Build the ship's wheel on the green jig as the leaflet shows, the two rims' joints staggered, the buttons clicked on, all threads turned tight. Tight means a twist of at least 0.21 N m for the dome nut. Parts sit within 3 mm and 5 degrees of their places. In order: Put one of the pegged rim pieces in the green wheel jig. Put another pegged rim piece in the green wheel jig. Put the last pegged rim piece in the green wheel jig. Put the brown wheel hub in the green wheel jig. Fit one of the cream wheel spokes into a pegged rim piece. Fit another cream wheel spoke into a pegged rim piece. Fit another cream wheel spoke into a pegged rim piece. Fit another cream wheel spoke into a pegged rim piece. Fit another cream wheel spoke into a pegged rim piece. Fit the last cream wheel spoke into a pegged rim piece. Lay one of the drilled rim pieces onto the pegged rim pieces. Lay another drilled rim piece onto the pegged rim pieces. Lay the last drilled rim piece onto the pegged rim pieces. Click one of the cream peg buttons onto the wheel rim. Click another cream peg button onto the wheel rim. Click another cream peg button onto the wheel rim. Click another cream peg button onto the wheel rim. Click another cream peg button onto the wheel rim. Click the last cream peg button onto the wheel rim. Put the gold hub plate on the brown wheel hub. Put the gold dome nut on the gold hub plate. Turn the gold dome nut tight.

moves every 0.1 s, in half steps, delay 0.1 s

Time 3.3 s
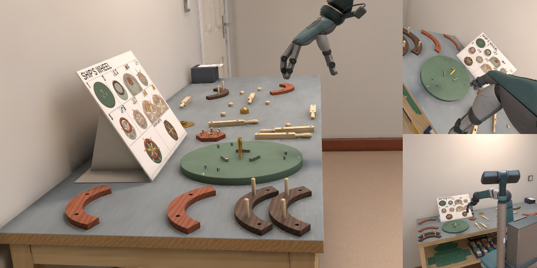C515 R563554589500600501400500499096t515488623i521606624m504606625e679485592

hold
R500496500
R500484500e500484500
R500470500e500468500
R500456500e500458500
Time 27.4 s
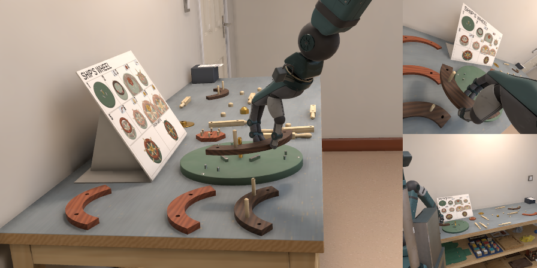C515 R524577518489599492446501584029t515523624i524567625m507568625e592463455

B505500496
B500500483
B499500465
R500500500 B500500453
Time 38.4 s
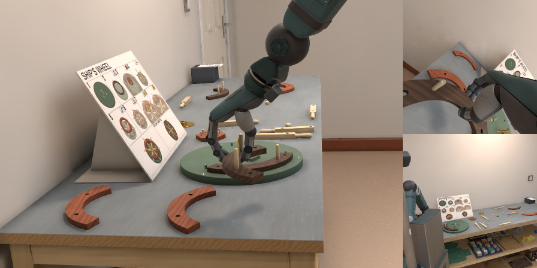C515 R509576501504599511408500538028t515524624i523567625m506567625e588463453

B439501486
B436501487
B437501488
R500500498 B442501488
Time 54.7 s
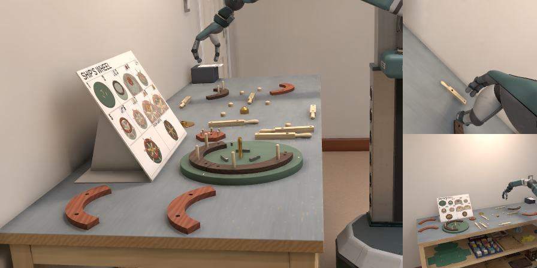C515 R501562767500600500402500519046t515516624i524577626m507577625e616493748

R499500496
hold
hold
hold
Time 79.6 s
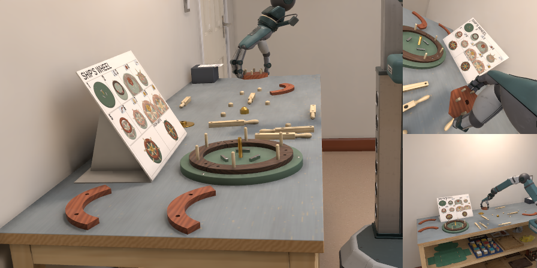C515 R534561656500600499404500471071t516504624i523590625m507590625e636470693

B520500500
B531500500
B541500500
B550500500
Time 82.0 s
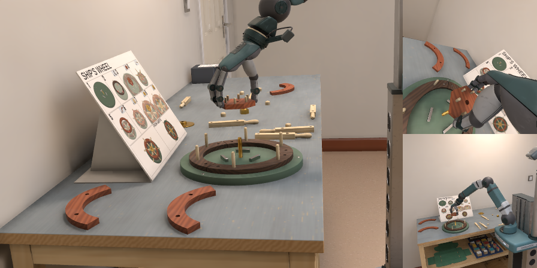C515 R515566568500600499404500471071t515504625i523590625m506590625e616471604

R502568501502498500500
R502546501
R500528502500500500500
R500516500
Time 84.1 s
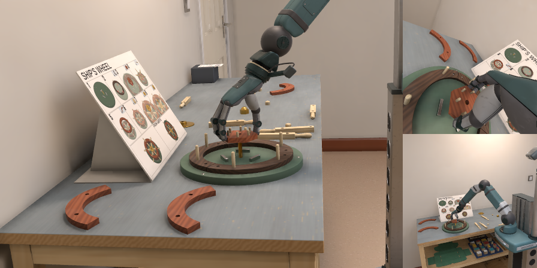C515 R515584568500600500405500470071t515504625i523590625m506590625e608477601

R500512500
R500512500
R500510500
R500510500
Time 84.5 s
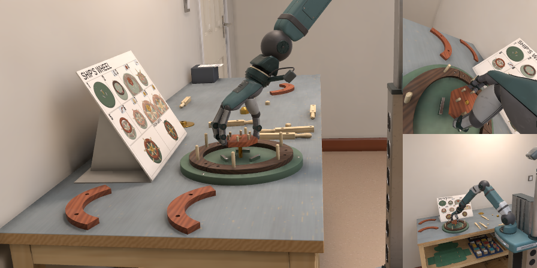C515 R515587568500600500405500470071t515504625i523590625m506590625e607479601

R500512500
R500512500
R500512500
R500512500
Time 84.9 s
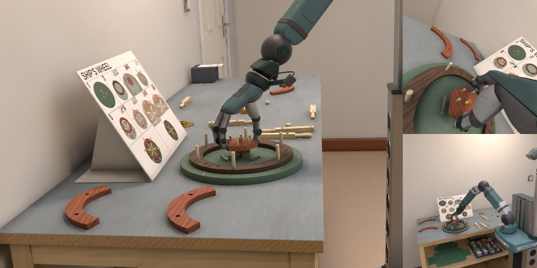C515 R515590568500600500405500470071t515504625i523590625m506590625e606480600

R500512500
R500510500
R500510502
R500512502
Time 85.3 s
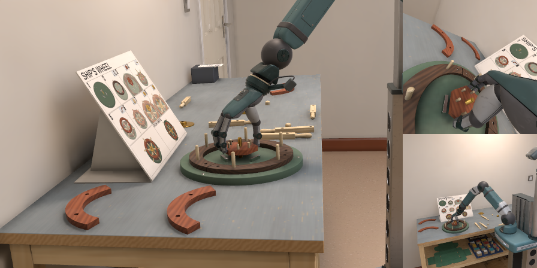C515 R515592568500600500405500470071t515504625i523590625m506590625e604481600

R500512500
R500510500
R500506500
hold
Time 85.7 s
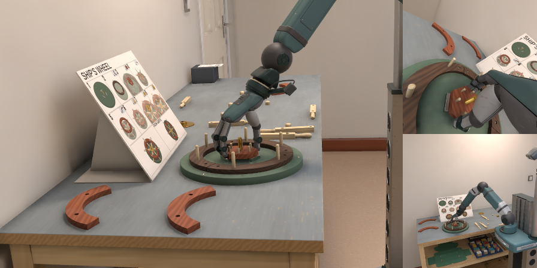C515 R515594568500600500405500470071t515504625i523590625m506590625e603482600

hold
R500500500500500500500
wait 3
Rt499517499i500492500m500491499
Rt500507500i500497500m500497500
Rt500499500i500501500m500501500
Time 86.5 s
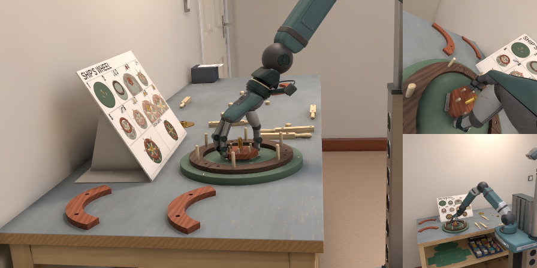C515 R515594568499600500405499470071t515504624i523590625m506590625e604482600

Rt500497500i500503500m500503500
Rt500496500i500505500m500505500
Rt500492500i500508500m500509500
Ri500506500m500507500
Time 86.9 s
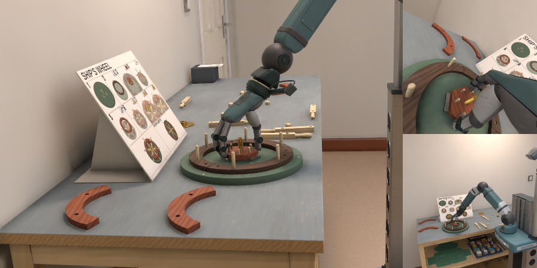C515 R515594568499600500405499470077t515501624i524593625m506593625e604482600

Rt500496500m500504500
R500498500
R500482500m500499500
R500460500
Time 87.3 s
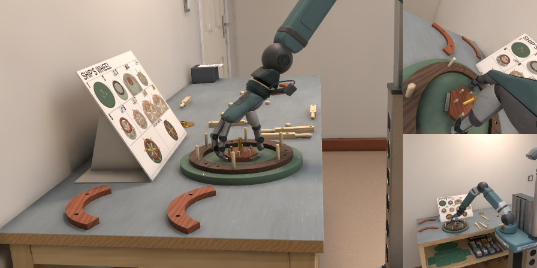C515 R515594568499600500405499470090t515494624i524599625m506599625e604482600

R500436500
R500422500
R500420500
R500430500
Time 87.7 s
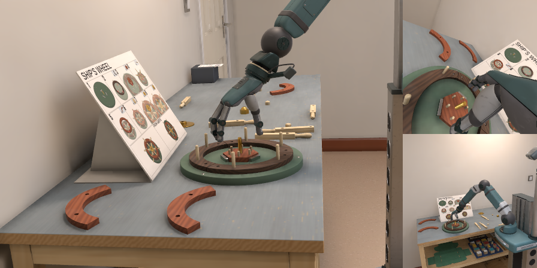C515 R515582568499600500405499470090t515494624i524599625m506599625e609477601

R500456500
R500484500
hold
hold
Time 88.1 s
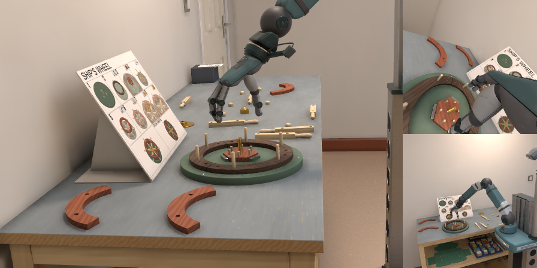C515 R515573568499600500405499470090t515494624i524599625m506599625e613473603

hold
Rt500499500i498502500m499489500
Rt500497499i495504499m499463486
Rt500495499i493506499m499449463
Rt500495499i494505499m501459456
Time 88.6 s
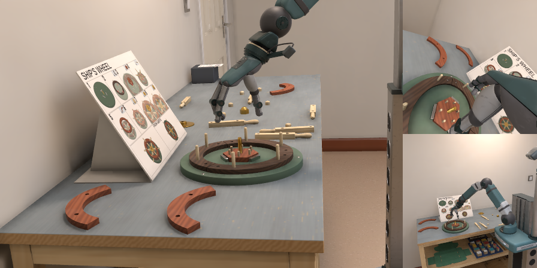C515 R515573568499600500405499470080t515493624i520602625m505573619e613473603

Rt500496499m501481467
Rm501495486
Rm500498493
Rm500500495
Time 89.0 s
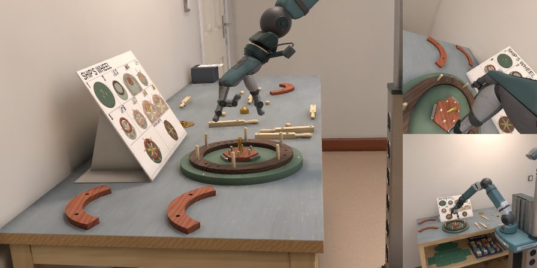C515 R515573568499600500405499470071t515488623i516604624m506543579e613473603

R501500504500502500500t500508501i499495501
R498504533494512501500t500517502i499487501
R497510569490526501500t500516501i499488500
R498514589486534501500t500513500i500492499
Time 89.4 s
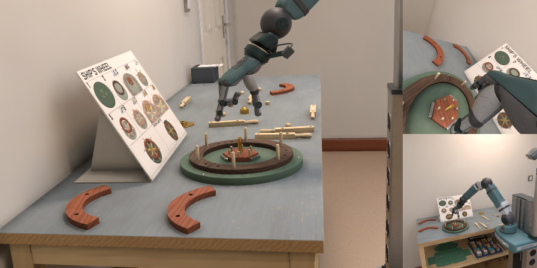C515 R515573572499600497403498476055t515499624i515594627m506543575e613473604

R498516591484536502500t500511500i500492499
R498516591484536504500t500513500i500488500
R499516593484536504500t500513500i500487500
R499516595484534504500t500511500i500488500
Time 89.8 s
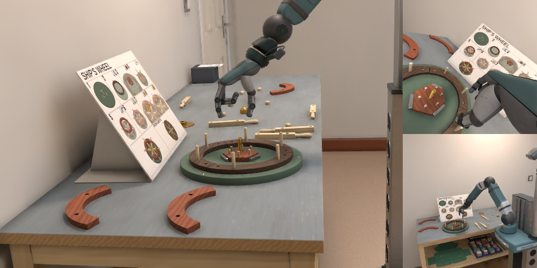C515 R514577593494599485400495506031t515516624i515580625m506543574e614471612

R499516595487534505500t500502500i500496500
R497516596485534506500i500497500
R499516595485534506500t500502500i500497500
R499516595485534506500t501506499i501493499m500500499
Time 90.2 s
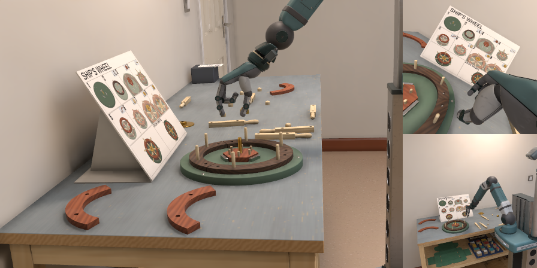C515 R514580610487596477404493528025t515519624i515574625m506543574e613471617

R501516595485534506500t500503500i500497500m500501500
R499516595485534508500t500505499i500495499
R499516595484534508500t500499500i500502500m500500501
R501518595484534508500i500501500
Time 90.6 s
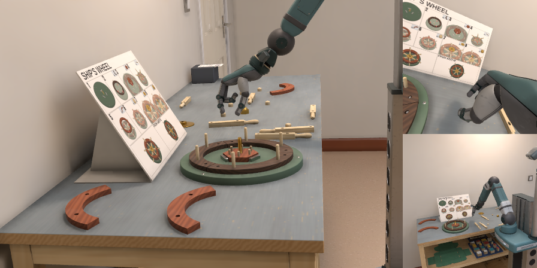C515 R513583628475593471415493552018t515524624i515569625m506544574e612472624

R502518597484534508500i500502501
R502518597486534510500
R502518598484534510500
R502516597485532512500
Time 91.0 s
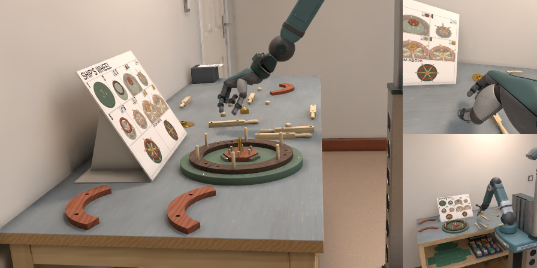C515 R512587648462587468431496572020t515522624i515572626m506543575e609475631

R501516595486532512500
R501514576490524509500
R502510555491518506500
R503506536495512505500
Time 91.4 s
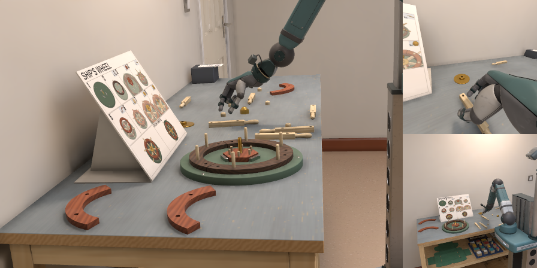C515 R512589665450581469447499585020t515522624i515572626m506543575e607479639

R502504524497508503500
R501502514
hold
hold
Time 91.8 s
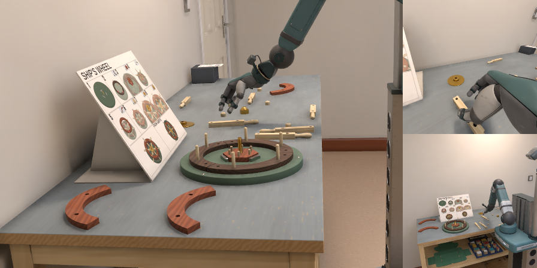C515 R512590669447579470451501587020t515522624i515572626m506543575e606481641

hold
R500522502
R503544503
R503546503
R500532502500500502500
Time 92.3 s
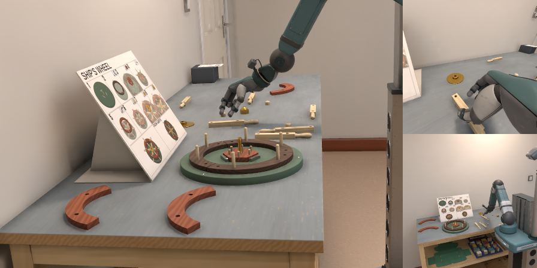C515 R512595669447579470451500587021t515522624i515572626m506543575e604483642

R502522500
R502516500
R500510500
hold
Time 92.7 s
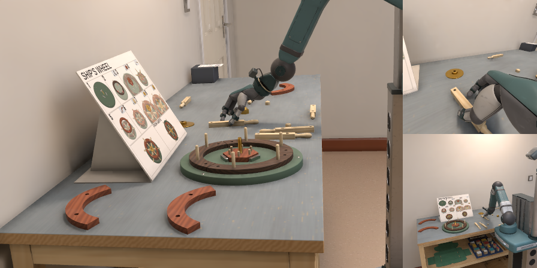C515 R513600670446579470452500587021t515522624i515572626m506543575e601487644

hold
hold
Rt500504501i500494500
hold
Rt500505500i500494500
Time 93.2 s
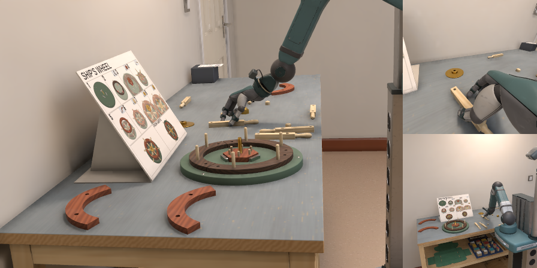C515 R512601670446579470452500587018t515524625i515569626m506543575e601487644

Rt500506500i500494500
Rt500506500i500494500
Ri500494500
Rt500503499i501496499m500500499
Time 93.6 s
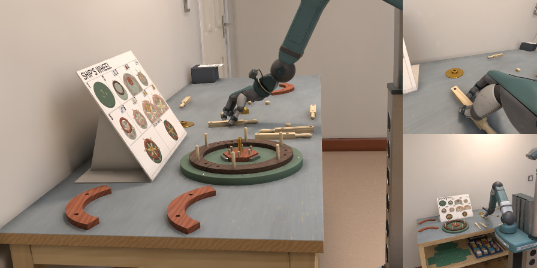C515 R512601670446579470452500587010t516529625i515563626m506543575e601487644

Rt500507497i501492497m500500497
Rt500510496i501490496
Ri501492497m500500497
R500484494t501510498i501492498m500500497
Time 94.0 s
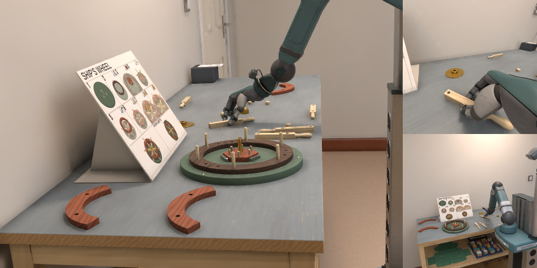C515 R512601670446579470452500587006t515531624i516560625m506544572e601487644

R499454480500496500500m500500497
R496440453502490500500m500500497
R494454419502484500500i502491497m500500497
R490472397500482500500
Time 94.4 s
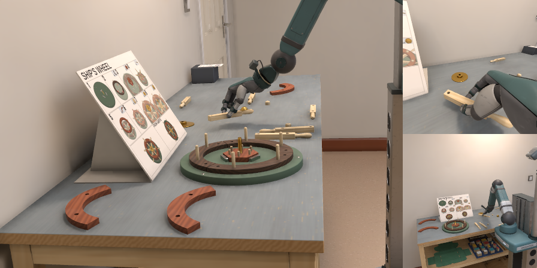C515 R512592663447579469447499585006t515532624i516560625m506544569e605482640

R489478389500480498500m500500497
R490478387500478498500
R490476387500478500500m500500497
R491478385500478500500
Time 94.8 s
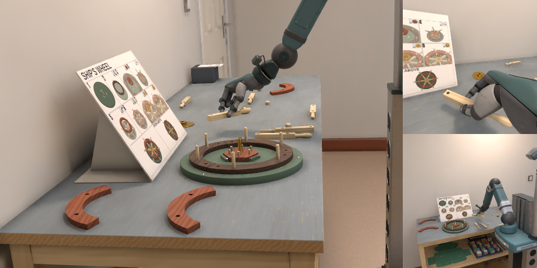C515 R510587640453580461436499576006t515532624i516560625m506544566e607477631

R489478385500478500500
R489478385500478500500t502509497m500501498
R489476385500478500500
R491476385500478500500
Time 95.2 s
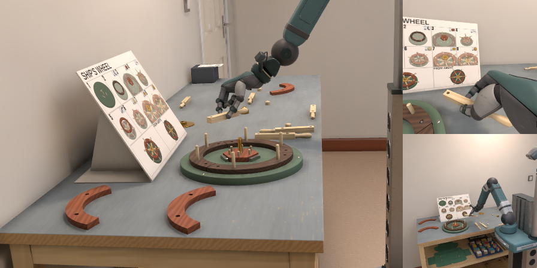C515 R509583617460580455424499565006t515532624i516560625m506544563e608475622

R491478385500478500500
R491480393500480500500
R492480403500482500500
R494484429500486500500
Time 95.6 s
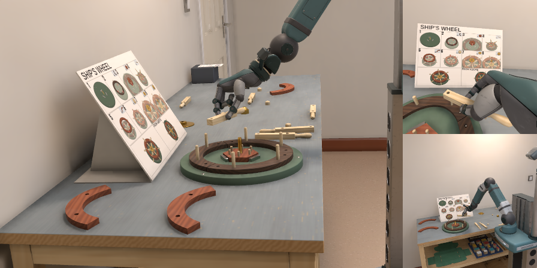C515 R507578594467580450415499553006t515532624i516560625m506545562e610474614

R499492465
hold
R500500498
hold
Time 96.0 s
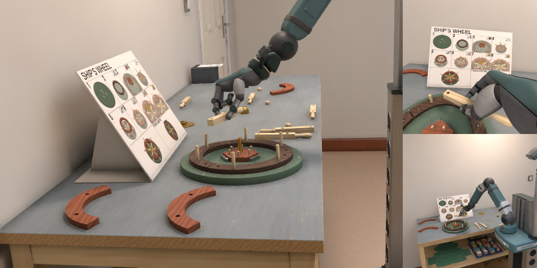C515 R507577587469580449413498550006t515532624i516560625m506545562e610474611

B498500500
B490500500
Rt503509498 B479500500
B467500500
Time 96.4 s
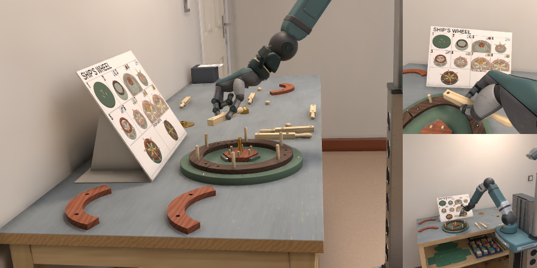C515 R507577589469580449413498550006t515532624i516560625m506545562e610474612

B458500500
B449500500
B442500500
B437500500
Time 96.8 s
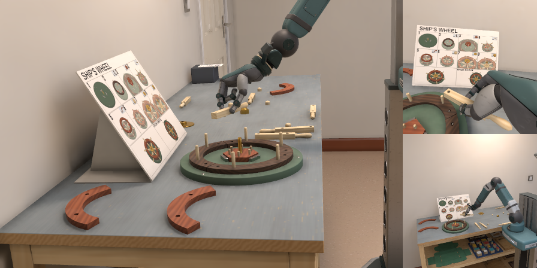C515 R511577608469580449413498550006t517531624i516560625m506545562e614474629

B434500501
B431500501
B432500500
B434500500
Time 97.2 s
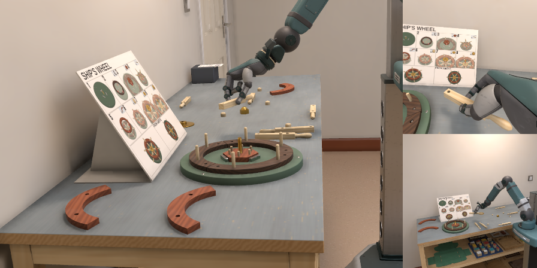C515 R517577636469580449413499550006t517531624i516560625m506545562e620474656

B439500500
B445500500
B452500500
B461500500
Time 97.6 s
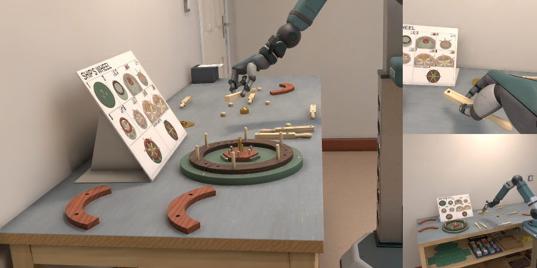C515 R522577660469580449413499550006t517531624i516560625m506545562e625474682

B471500500
B482500500
hold
hold
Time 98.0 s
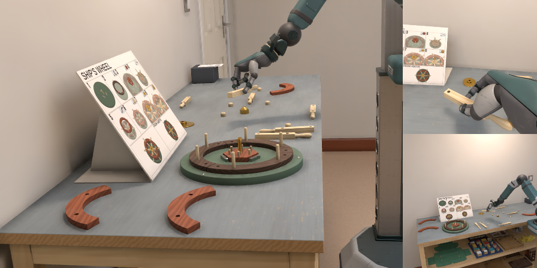C515 R525577671469580449413499550006t517531624i516560625m506545562e628474695

hold
hold
hold
hold
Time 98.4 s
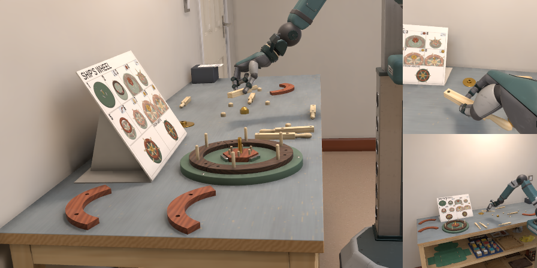C515 R524577671469580449413499550006t517531624i516560625m506545562e628474695

R500498494
R498490469500494500500
R495482441500488500500
R492486413502484501500
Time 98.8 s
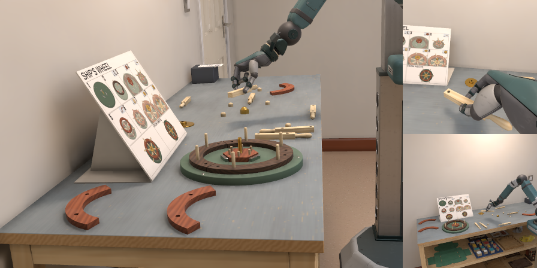C515 R524575667471580448412498547006t517531624i516560625m506545562e628474694

R492494397500482502500
R492500388500480500500
R492500387500480500500
R494500388500482502500t500509497
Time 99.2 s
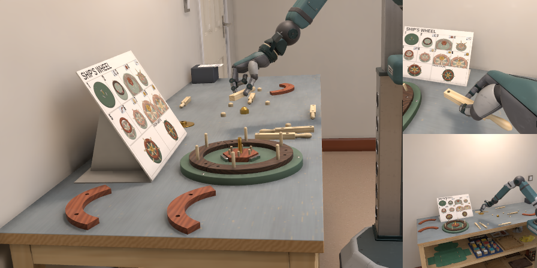C515 R523574645478581446406498535006t517531624i516560625m506545562e627476687

R494500388500482502500
R492498388500482502500
R492500387500482500500
R494500388500484500500
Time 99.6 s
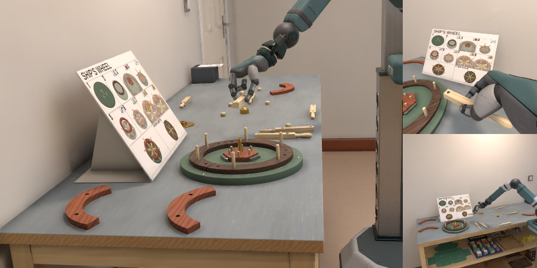C515 R521574622484581444403497522006t516531624i516560625m506545562e624482678

R494498388500484502500
R494498388500484502500
R493502392500486502500
R496516419500490500500
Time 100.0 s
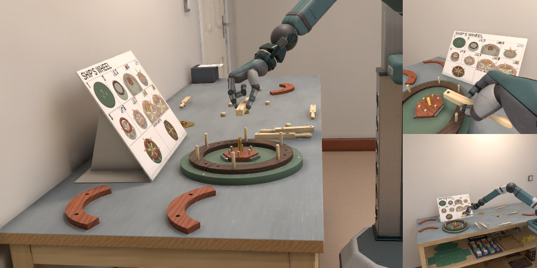C515 R520574598491582443401496511006t516532624i516560625m506545562e621490668

R497530449500494500500
R498530478
R500524492
R502516500499500502500
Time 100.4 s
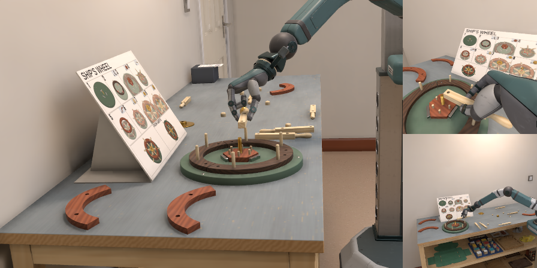C515 R519580589493582443400496507006t516532624i516560625m506545562e618499662

R500508500
hold
R500500500
hold
hold
